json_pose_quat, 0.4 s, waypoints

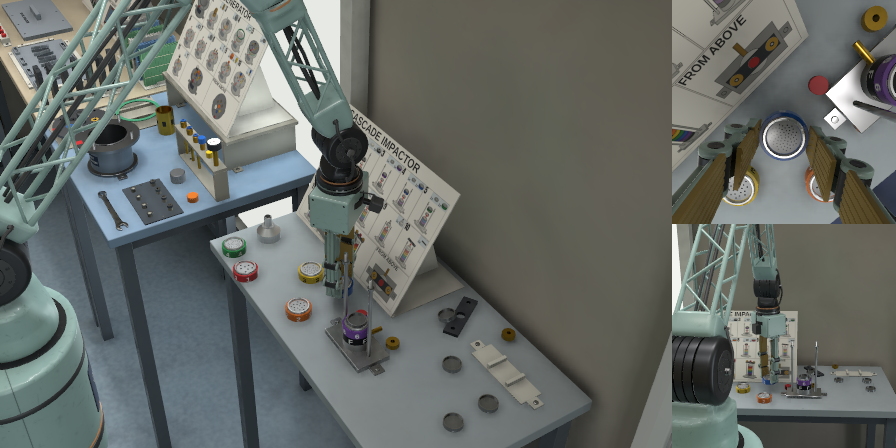R 665 -94 916, 0 -1 -100, -79 -62 0, 55. Camera 6 -1200 2047, 40 68 -61, 86 -51 0
{"arm": {"position": [0.665, -0.094, 0.916], "rotation": [0.002, 0.899, -0.438, 0.002], "gripper": 0.055}}

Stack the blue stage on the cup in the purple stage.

{"arm": {"position": [0.705, -0.182, 0.966], "rotation": [0.001, 0.832, -0.555, 0.000], "gripper": 0.049}}
